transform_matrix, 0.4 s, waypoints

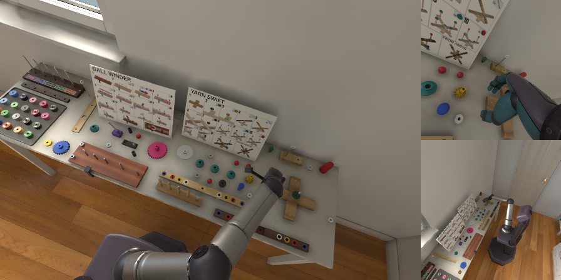R 554 -367 127, 0 -1 -100, 96 -29 0, 49, tips 15 14 124, 24 78 125, 6 79 125, -10 40 66, -21 39 59. Base. Camera 117 -161 1058, 50 9 -86, 33 -94 10
matrix: 0.293 0.956 -0.002 0.554 0.956 -0.293 -0.006 -0.367 -0.006 0.000 -1.000 0.127; gripper: 0.049; thumb: 0.015 0.014 0.124; index: 0.024 0.078 0.125; middle: 0.006 0.079 0.125; ring: -0.010 0.040 0.066; little: -0.021 0.039 0.059
base: 0.000 0.000 0.000

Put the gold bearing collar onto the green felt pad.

matrix: 0.132 0.991 -0.007 0.528 0.991 -0.132 -0.005 -0.196 -0.005 -0.006 -1.000 0.126; gripper: 0.047; thumb: 0.015 0.017 0.124; middle: 0.007 0.078 0.125; little: -0.021 0.039 0.060
